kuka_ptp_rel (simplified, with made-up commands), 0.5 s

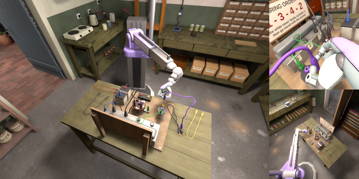R joints -36 86 190 -56 -75 154, 762 306 1034, 78 10 -62, 6 -99 -9, 0, tips 18 35 104, 19 60 105, 7 32 70, -8 29 64, -17 31 57. Torso joints 706. Base. Camera 1377 167 1762, -69 -10 -72, -12 99 -2

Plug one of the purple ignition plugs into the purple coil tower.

PTP_REL {A1 0.05, A2 -0.33, A3 0.8, A4 -0.28, A5 0.20, A6 0.44}
